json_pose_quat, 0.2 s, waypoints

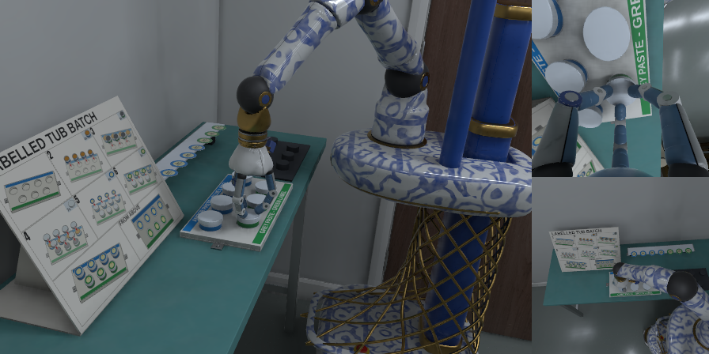R 384 406 52, 1 0 -100, -69 72 -1, 26, tips 0 -21 146, 18 10 146, -18 10 146. Base. Camera 192 1423 578, 14 -91 -40, -98 -18 6
{"arm": {"position": [0.384, 0.406, 0.052], "rotation": [0.005, -0.372, 0.928, -0.001], "gripper": 0.026, "thumb": [0.000, -0.021, 0.146], "index": [0.018, 0.010, 0.146], "middle": [-0.018, 0.010, 0.146]}, "base": [0.000, 0.000, 0.000]}

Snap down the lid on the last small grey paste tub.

{"arm": {"position": [0.384, 0.406, 0.053], "rotation": [0.003, -0.372, 0.928, 0.000], "gripper": 0.014, "thumb": [0.000, -0.015, 0.144], "index": [0.011, 0.006, 0.143], "middle": [-0.010, 0.006, 0.143]}}
